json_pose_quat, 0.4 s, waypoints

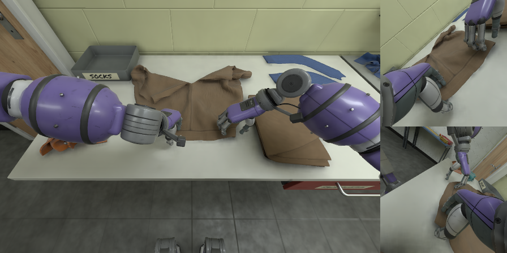R 455 -151 828, 0 0 -100, 1 100 0, 47, tips 15 16 124, 21 78 126, 4 78 125, -13 78 121. L 441 56 828, 0 0 -100, -96 27 0, 47, tips 15 -16 125, 21 -78 125, 4 -78 126, -13 -78 122. Base. Head 0 55. Camera 171 0 1259, 57 0 -82, 0 -100 0
{"right": {"position": [0.455, -0.151, 0.828], "rotation": [0.001, 0.003, 1.000, 0.002], "gripper": 0.047, "thumb": [0.015, 0.016, 0.124], "index": [0.021, 0.078, 0.126], "middle": [0.004, 0.078, 0.125], "ring": [-0.013, 0.078, 0.121]}, "left": {"position": [0.441, 0.056, 0.828], "rotation": [0.003, -0.606, 0.796, 0.000], "gripper": 0.047, "thumb": [0.015, -0.016, 0.125], "index": [0.021, -0.078, 0.125], "middle": [0.004, -0.078, 0.126], "ring": [-0.013, -0.078, 0.122]}, "base": [0.000, 0.000, 0.000], "head": [0.002, 0.958]}

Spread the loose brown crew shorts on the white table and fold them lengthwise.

{"right": {"position": [0.454, -0.151, 0.819], "gripper": 0.045, "thumb": [0.015, 0.017, 0.124], "index": [0.021, 0.076, 0.126], "middle": [0.004, 0.076, 0.125], "ring": [-0.013, 0.077, 0.121]}, "left": {"position": [0.441, 0.055, 0.819], "rotation": [0.002, -0.605, 0.796, 0.000], "gripper": 0.046, "thumb": [0.015, -0.018, 0.124], "index": [0.021, -0.076, 0.125], "middle": [0.004, -0.075, 0.125], "ring": [-0.013, -0.077, 0.122]}}
